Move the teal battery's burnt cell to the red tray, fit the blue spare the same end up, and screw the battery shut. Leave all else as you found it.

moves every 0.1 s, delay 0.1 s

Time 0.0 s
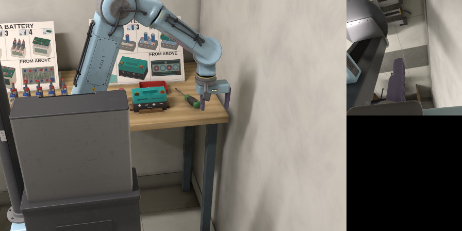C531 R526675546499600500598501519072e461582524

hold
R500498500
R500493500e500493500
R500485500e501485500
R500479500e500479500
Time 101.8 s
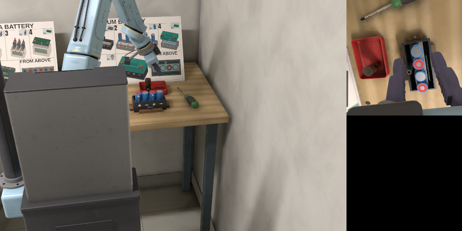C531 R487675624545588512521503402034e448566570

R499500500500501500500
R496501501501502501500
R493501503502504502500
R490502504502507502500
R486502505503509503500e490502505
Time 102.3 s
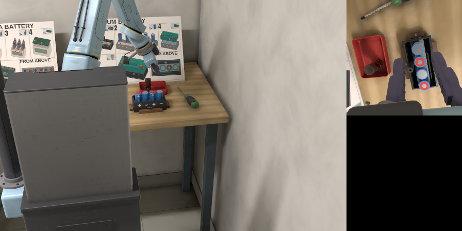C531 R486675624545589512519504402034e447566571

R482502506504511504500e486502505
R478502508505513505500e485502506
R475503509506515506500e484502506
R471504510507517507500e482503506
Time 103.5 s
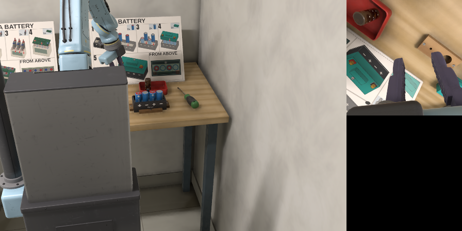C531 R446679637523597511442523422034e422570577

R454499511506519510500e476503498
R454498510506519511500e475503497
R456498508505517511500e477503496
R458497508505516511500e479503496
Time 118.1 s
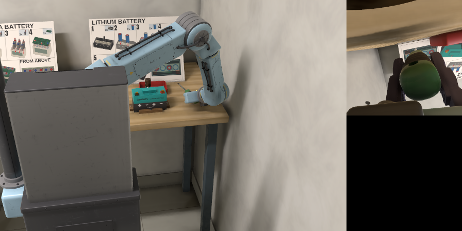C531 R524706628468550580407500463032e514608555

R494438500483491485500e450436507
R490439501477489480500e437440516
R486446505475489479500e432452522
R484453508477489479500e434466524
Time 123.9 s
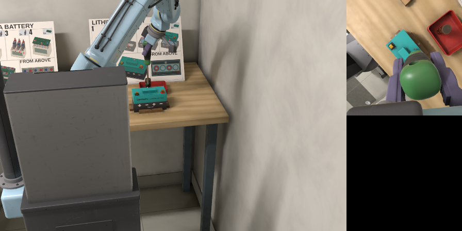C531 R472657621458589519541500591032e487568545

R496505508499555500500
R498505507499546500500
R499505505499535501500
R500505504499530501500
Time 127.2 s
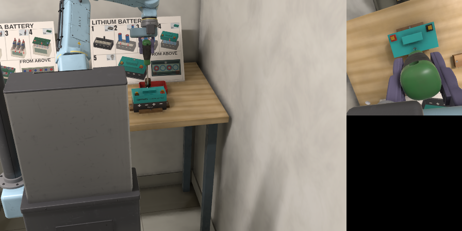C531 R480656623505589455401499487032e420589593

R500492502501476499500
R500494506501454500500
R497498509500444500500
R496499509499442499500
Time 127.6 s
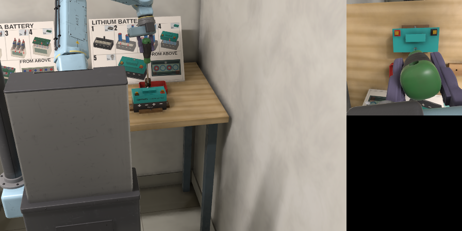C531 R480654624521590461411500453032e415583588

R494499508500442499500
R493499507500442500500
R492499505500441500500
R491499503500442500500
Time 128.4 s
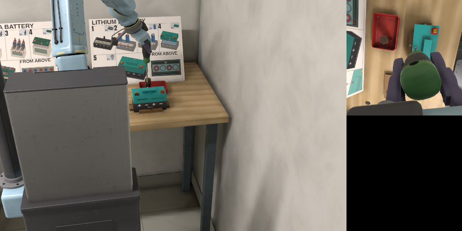C531 R474655628539589524553500415032e422559561

R497499497500472501500
R497500497500474500500e529493484
R497499497500474500500e526495486
R497500498500475500500
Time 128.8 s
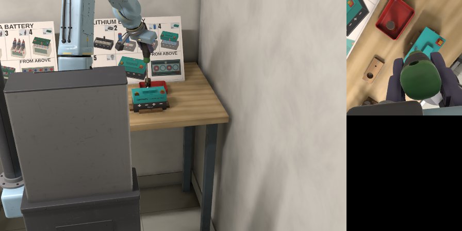C531 R473654627524589538585500448032e436554553

R499500497500476500500e528498488
R499500496500476500500
R498500497500476500500e525501490
R499500496500475500500
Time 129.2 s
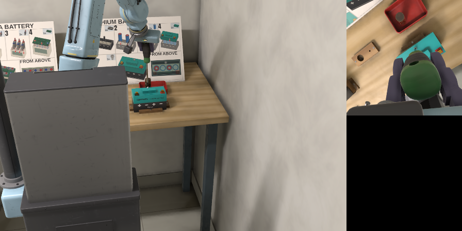C531 R471655626509589544598499482032e448553548

R499500496500473500500
R500499496500472500500
R500500496500471500500e528506494
R500500495500469500500e527508497
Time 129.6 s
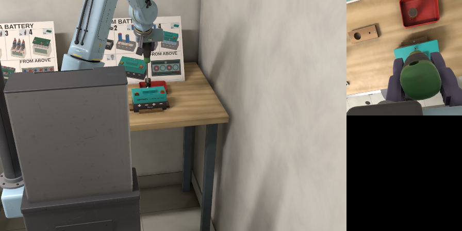C531 R471654624491589544598499522032e460555544

R501500494500462500500e532512498
R503500493500453500500e537518501
R505501494500447500500e538523507
R506501494500444500500
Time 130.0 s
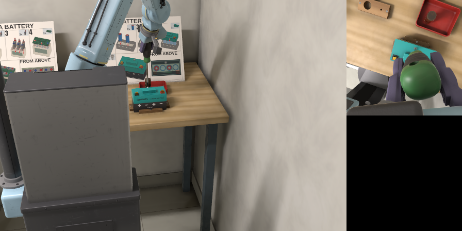C531 R471654622472589535577499564032e473559543

R507501494500443500500
R508501495499442499500
R506501498499460499500
R503501500499482500500
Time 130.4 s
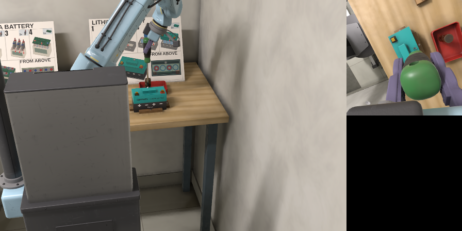C531 R474654620455589497493499600032e487571550

R501501499500496500500
hold
hold
R500504500
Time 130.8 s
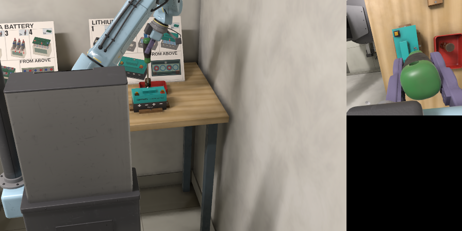C531 R475655620456589490477500597032e488573552

R499508500500504500500
R496507502500524501500
R493502503500546501500
R493501504500556500500
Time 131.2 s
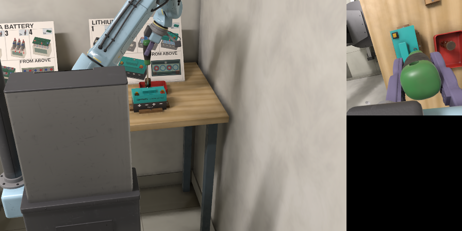C531 R474657620455589493484500599032e488572551

R493500506500557500500
R495500507500556500500
R496501507500553501500
R498500507500544501500
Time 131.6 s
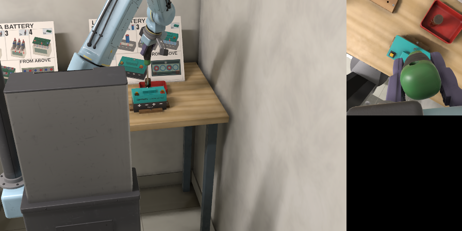C531 R471657622468589532570499572032e475561543

R499501506499535501500
R500501505499530501500
R499501504500529501500
R500501504500527501500
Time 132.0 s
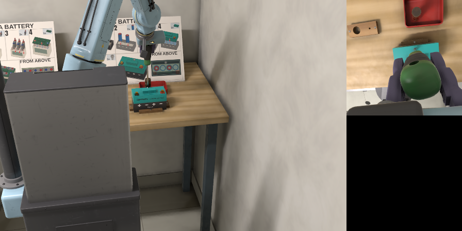C531 R471657625491589545598499521032e461555545

R500501504499523501500e474497511
R500501504499522501500e476499511
R500501504499522501500e475500512
R500502503500522501500e473501513
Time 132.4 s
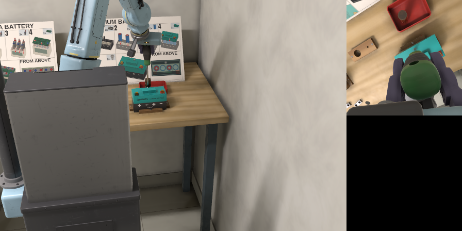C531 R472657626508589545599499484032e449554549

R501502503500522501500e473503513
R501502503500522501500
R501502503499523501500e475506514
R501502503500523501500
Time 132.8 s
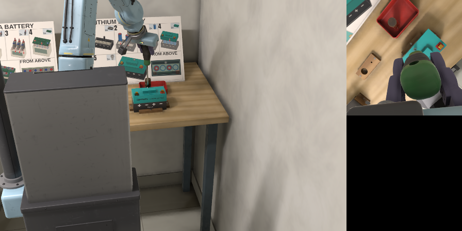C531 R473657627521589541589499455032e436555554

R502502503500524502500e480507514
R502502503500528502500
R503502502500534501500
R504502502501538501500
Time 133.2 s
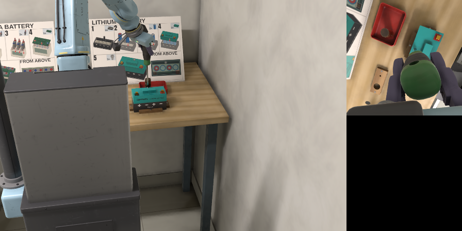C531 R474657628536589528563499422032e424558560

R506502501500545501500
R507503499501553502500e477531535
R507503497501557501500e485535537
R507503496501558500500e494536537
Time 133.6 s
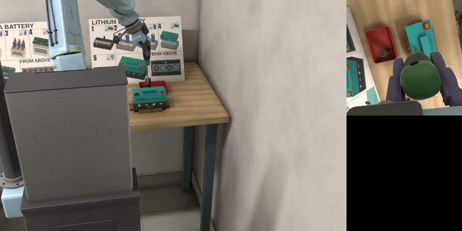C531 R477657628545589499500500400032e411569573

R506503494500558500500
R504503493500558500500
R503504491500557500500
R501504491500557500500
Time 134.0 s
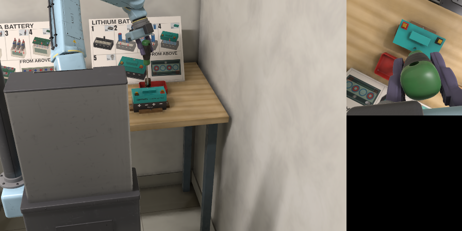C531 R479656626532589469431500428032e412583587

R500504494500538499500
R499504497499516499500
hold
hold
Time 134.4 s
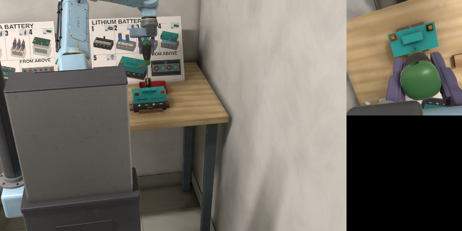C531 R479656623506589456401500486032e418590593

R500498499500499500500
R500493500500495500500
R500492503500475500500
R500496507500454500500
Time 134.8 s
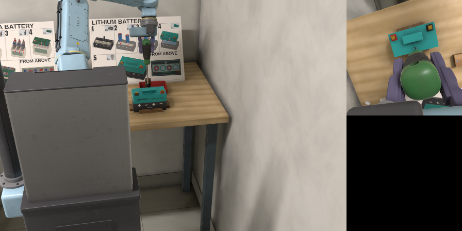C531 R479656623506589456401500487032e418589593

R497499509500443499500
R496499508500440499500
R495498507499441500500
R493499507499441500500
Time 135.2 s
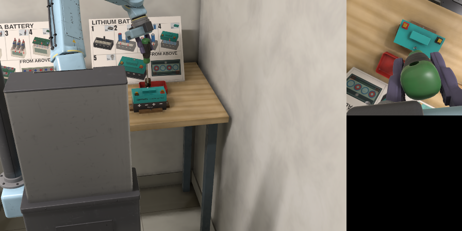C531 R479654626536589473439501421032e410579583

R492499506500441500500
R491499503500442500500
R492498501500448500500
R493499500500454500500
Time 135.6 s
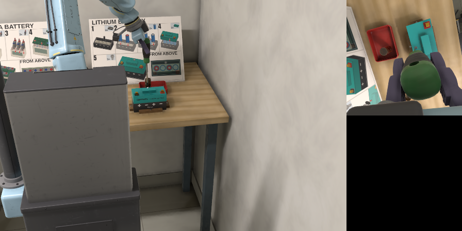C531 R476654628544589505510500401032e414564568

R494499499500459499500
R495499498500466500500
R496499498500472500500e530491482
R497499497500474500500e527493484
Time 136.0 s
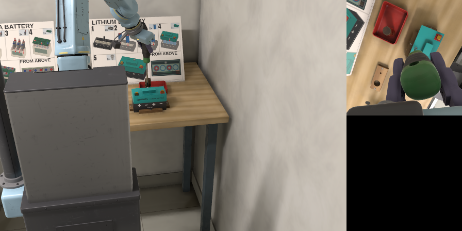C531 R473655628531589533574500432032e429556557

R497500497500474500500e528495485
R498500497500474500500e529496487
R499499497500475500500e529498487
R498499496500475500500e527499489
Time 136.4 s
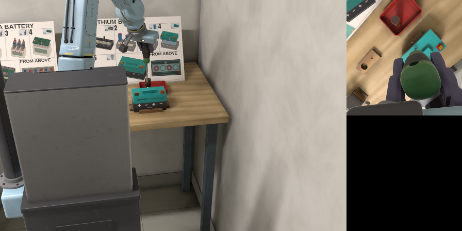C531 R472655627516589542594500466032e441553551

R498500496500475500500e526500490
R499500497500475500500e527502491
R500500496500472500500
R500500495500470500500
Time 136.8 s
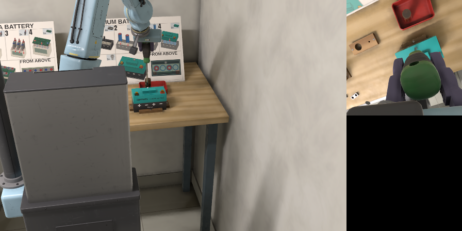C531 R471654626502589545600499498032e452553546

R500499495500470500500
R500500495500466500500
R501500494500458500500
R503501494500452500500
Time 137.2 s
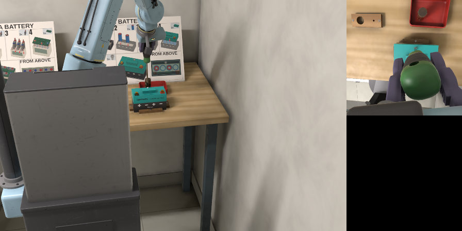C531 R471654623479590539588499548032e465556543

R505501494500447500500
R506501494500444500500
R508501495500443500500
R508501496499446500500
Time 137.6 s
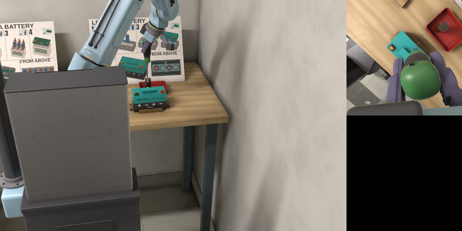C531 R472654621457589513529499596032e480565547

R505501498499466500500
hold
R500500500500498499500
hold
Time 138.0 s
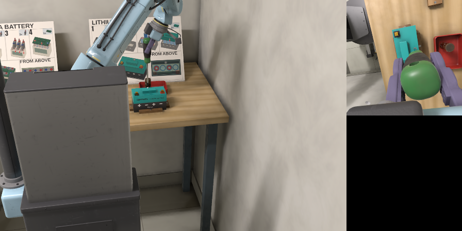C531 R474655620456589490478500597032e487572553

hold
R500505499
R499509500500504500500
R496507502500524500500
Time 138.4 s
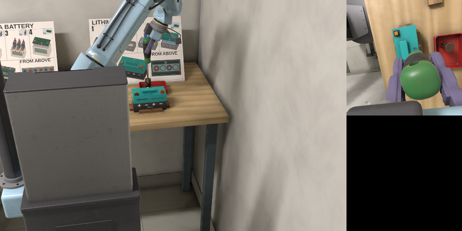C531 R475655620457589490477500597032e487573553

R493502502500546501500e482478482
R493501503500557501500
R493500506499558500500
R495501507499556500500
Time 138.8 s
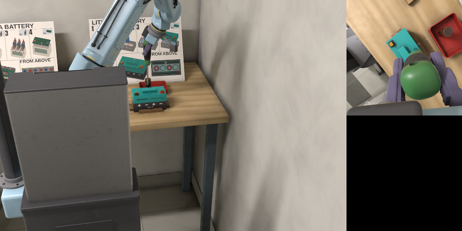C531 R472657621457589516534499594032e480565547

R496501507499553501500
R498500506499545501500
R499501505499536501500
R499501504499531501500
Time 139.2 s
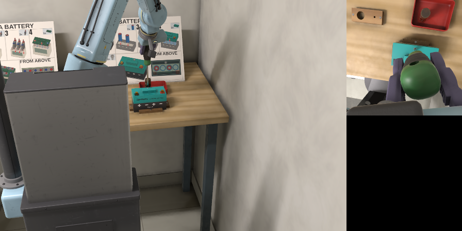C531 R471657624481589541590499543032e466557544

R499501504499530501500
R499501504499527501500
R500501503499525501500
R500501503499524501500e475499511
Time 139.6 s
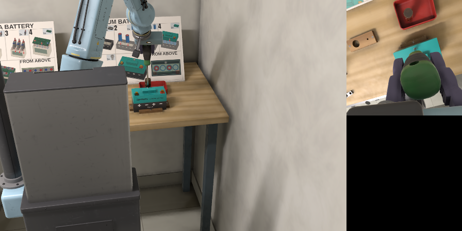C531 R471657625501589546600499500032e453554547

R500501503499523501500
R501501503500523502500e474502513
R501502503500524502500e473504513
R501502503499524501500e473505514
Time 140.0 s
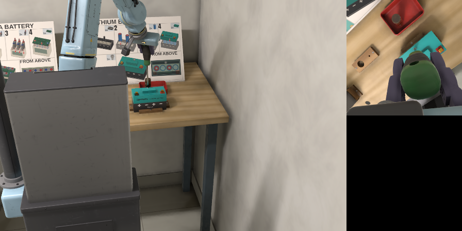C531 R472657626515589543595499468032e440554552

R501502503499524501500
R501502503500525502500e476508514
R502502502500527502500
R502502502501532502500
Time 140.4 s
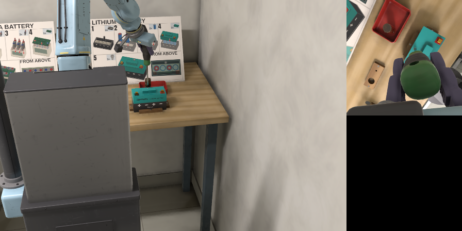C531 R474657628531589533574499433032e428557558

R503502502501536501500
R504502502500540501500
R506503500501548502500
R507503498501555501500
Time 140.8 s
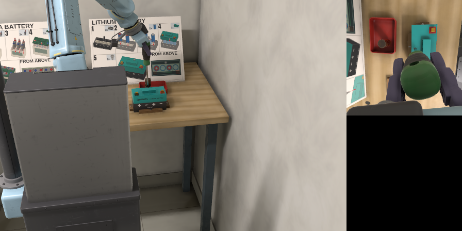C531 R476657628544589513530499405032e413565568

R507503496501558500500
R506503495500558500500e500537536
R506503493501559500500
R504503492500558500500
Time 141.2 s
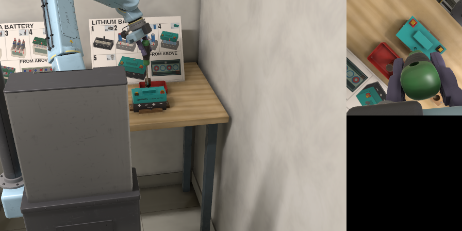C531 R478656627539589477448500415032e406581584

R502504491500558500500
R500504492500549500500
R500504495500526499500
hold
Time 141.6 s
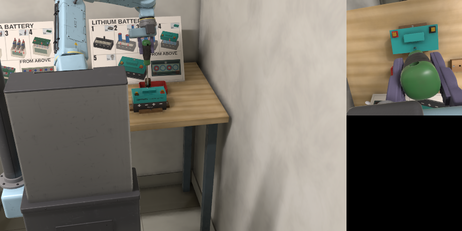C531 R480656624508590456402500480032e415591594

hold
hold
R500498500
R500493500500495500500
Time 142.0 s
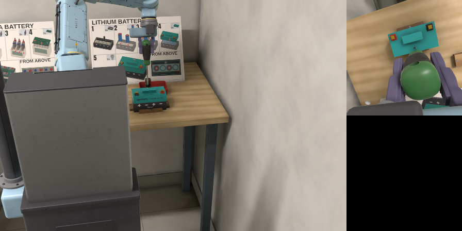C531 R479656623506590456401500487032e416592594

R500492503500475500500
R499496506500454500500
R497498509500444500500
R496499509500441500500
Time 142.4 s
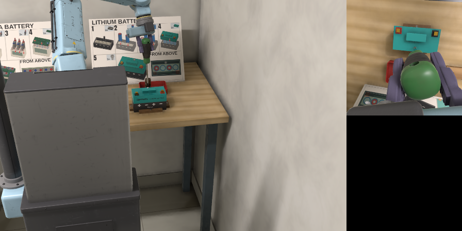C531 R479654625525590463417500445032e412587590

R495499508500442500500
R493499507500441499500
R492498505500441499500
R491498503500443500500
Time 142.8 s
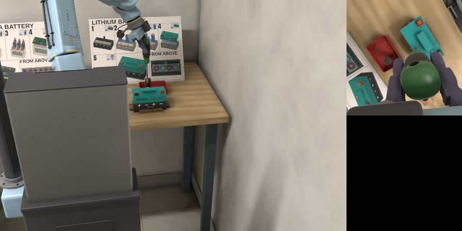C531 R477654628544589496489501401032e407573577

R492499501500448500500
R493499499500454500500
R494499499500459499500
R496499499500467500500
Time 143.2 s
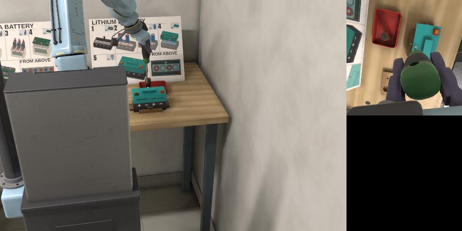C531 R474654628536590527559500419032e420559562

R496499498500473500500
R497499497500476500500
R497499497500477500500
R498500497500477500500e526496488
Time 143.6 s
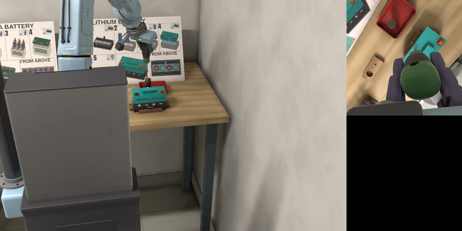C531 R472654627522589539586500450032e434554553

R498500498500477500500
R498500497500477500500e524499490
R499499496500477500500
R498499497500476500500
